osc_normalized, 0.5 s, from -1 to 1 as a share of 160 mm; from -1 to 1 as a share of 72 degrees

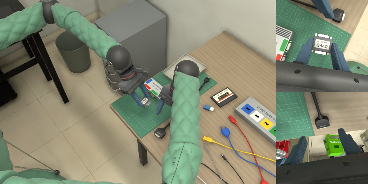R 748 -255 80, -49 -12 -86, 24 -97 0, 68. L 714 -144 100, 17 -47 -87, -94 -35 0, 39. Camera 396 -703 1009, 28 53 -80, 85 -53 -5

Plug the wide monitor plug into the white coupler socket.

[-0.026, -0.010, -0.068, 0.000, 0.000, 0.000, -0.23, 0.002, 0.003, 0.003, 0.000, 0.000, 0.000, 0.47]
